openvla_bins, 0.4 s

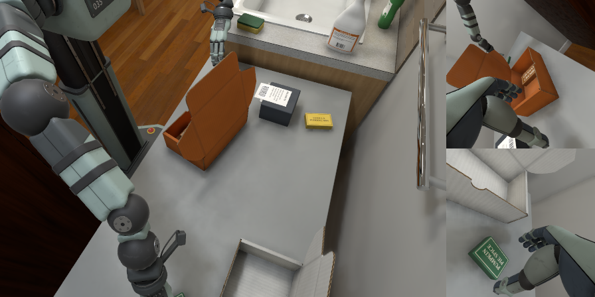R -123 347 592, -18 55 81, 48 77 -42, 73, tips 13 -4 104, 18 82 105, 3 82 105, -10 82 102. L -13 -319 937, 11 68 73, 28 -72 63, 78, tips 12 6 105, 18 -84 105, 3 -85 105, -10 -85 102. Base. Camera 773, 0 -54 -84

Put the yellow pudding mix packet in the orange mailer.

130 151 160 116 135 125 233 128 128 128 128 128 128 128 128 128 128 128 128 128 128 128 128 128 128 247 128 128 128 128 128 128 128 128 128 128 128 128 128 128 128
